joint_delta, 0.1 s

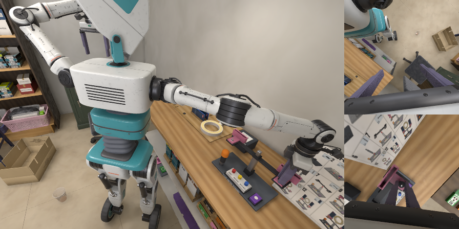R joints 73 134 -99 61 -69 78 34, -97 -768 167, 0 0 -100, -94 35 0, 22. L joints -11 134 45 100 -40 104 -141, 339 282 472, 0 0 -100, 0 100 0, 128. Torso joints 400. Base. Camera -566 -356 720, 82 13 -56, 19 -98 6

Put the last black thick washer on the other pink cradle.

R504499494501499495500492 B500500500
